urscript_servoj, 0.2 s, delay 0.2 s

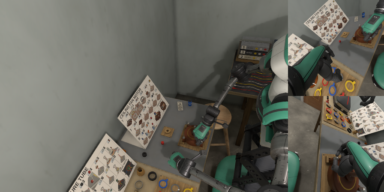R joints 45 27 -84 100 37 -46 16, 348 73 58, -1 -1 -100, 46 89 -1, 4, tips 18 33 106, 18 62 108, 7 43 65, -10 41 58, -22 41 52. L joints 73 88 -95 110 107 -36 -25, 400 319 188, -11 -14 -98, -82 58 1, 31, tips 16 -15 107, 16 -78 108, 6 -44 75, -10 -40 66, -22 -39 59. Torso joints 358. Base. Camera 238 836 1235, 37 -62 -70, -91 -39 -13
servoj([0.7837, 0.4768, -1.4741, 1.7517, 0.6466, -0.8043, 0.2759]) # right
rq_move(244) # right
set_thumb([0.018, 0.033, 0.106]) # right
set_index([0.018, 0.062, 0.108]) # right
set_middle([0.007, 0.043, 0.065]) # right
set_ring([-0.010, 0.041, 0.058]) # right
set_little([-0.022, 0.041, 0.052]) # right
servoj([1.2778, 1.5368, -1.6576, 1.9138, 1.8731, -0.6318, -0.4425]) # left
rq_move(173) # left
set_thumb([0.016, -0.015, 0.107]) # left
set_index([0.016, -0.078, 0.108]) # left
set_middle([0.006, -0.044, 0.075]) # left
set_ring([-0.010, -0.040, 0.066]) # left
set_little([-0.022, -0.039, 0.059]) # left
set_torso([0.358])
set_base([0.000, 0.000, 0.0000])

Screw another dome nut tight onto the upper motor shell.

servoj([0.9846, 0.4068, -1.5912, 1.5222, 1.4640, -0.7715, -0.7761]) # right
rq_move(255) # right
set_thumb([0.018, 0.038, 0.106]) # right
set_index([0.018, 0.061, 0.108]) # right
set_middle([0.007, 0.043, 0.074]) # right
set_ring([-0.010, 0.040, 0.066]) # right
set_little([-0.021, 0.039, 0.060]) # right
servoj([1.2779, 1.5372, -1.6576, 1.9146, 1.8727, -0.6316, -0.4420]) # left
rq_move(171) # left
set_thumb([0.016, -0.015, 0.108]) # left
set_little([-0.021, -0.039, 0.059]) # left
set_base([0.000, 0.000, -0.0002])
